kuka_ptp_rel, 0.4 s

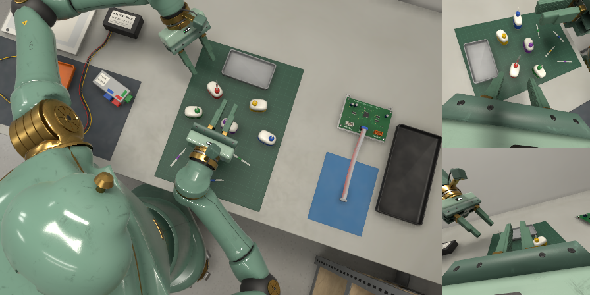R joints 57 4 -86 113 -8 -76 -89, 448 176 146, 78 63 -7, 63 -78 0, 17. L joints 32 77 -17 113 -97 89 -80, 444 321 117, 12 -59 -80, -98 -21 0, 49. Torso joints 242. Camera 323 -50 985, 8 17 -98, 89 -45 -1

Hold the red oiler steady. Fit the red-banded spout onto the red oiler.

R: PTP_REL {A1 0.47, A2 0.85, A3 0.46, A4 1.11, A5 0.91, A6 -0.19, A7 -0.32}
L: PTP_REL {A1 0.36, A2 0.65, A3 0.45, A4 0.11, A5 0.60, A6 0.60, A7 -0.07}
